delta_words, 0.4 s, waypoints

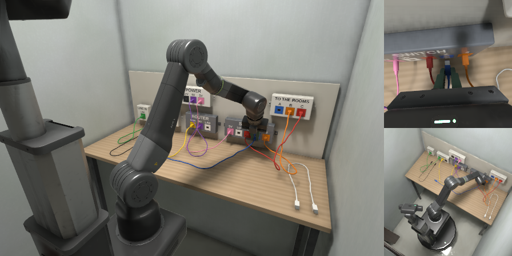R 298 461 949, 19 90 40, 89 1 -45, 13. Base. Camera 555, -1 39 92, 100 2 0

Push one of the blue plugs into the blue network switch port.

R right 5 down 1 away 9 tipaway 0 close 13 B500500500
